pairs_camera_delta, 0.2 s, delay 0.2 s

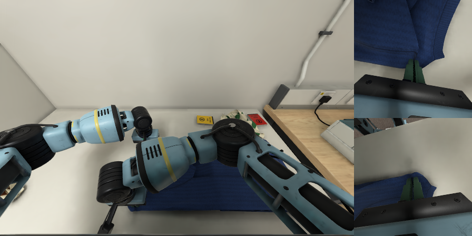R -150 308 427, 1 74 67, -100 2 -1, 5. L -141 153 600, 0 74 67, -100 0 0, 3. Base. Head 0 42. Camera 1381, 0 -74 -67

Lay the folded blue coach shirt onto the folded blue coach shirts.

R: position x=+3 y=-4 z=-3 rotation rx=+0.0 ry=+0.2 rz=-0.2 grip=+1 | L: position x=+1 y=-3 z=-3 rotation rx=-0.2 ry=+0.0 rz=+0.1 grip=-1 | base forward=+0 left=+0 turn_left=+0.0 | head pan=-0.1 tilt=+0.0
